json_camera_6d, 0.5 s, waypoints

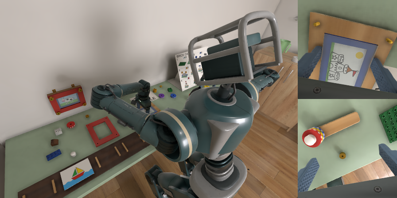R 421 -88 1067, -5 77 63, 95 -16 27, 110. L -41 85 986, -5 78 63, -60 -53 60, 90. Base. Camera 726, 5 -77 -64
{"right": {"position": [0.421, -0.088, 1.067], "rotation": [-0.314, -0.615, 0.724, 0.948, -0.161, 0.275], "gripper": 0.110}, "left": {"position": [-0.041, 0.085, 0.986], "rotation": [-0.800, 0.345, -0.491, -0.597, -0.528, 0.603], "gripper": 0.090}, "base": [0.000, 0.000, 0.000]}

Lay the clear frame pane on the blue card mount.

{"right": {"position": [0.421, -0.088, 1.067], "rotation": [-0.314, -0.615, 0.724, 0.948, -0.161, 0.275], "gripper": 0.110}, "left": {"position": [-0.041, 0.085, 0.986], "rotation": [-0.803, 0.338, -0.491, -0.593, -0.534, 0.603], "gripper": 0.103}, "base": [-0.001, 0.000, 0.000]}
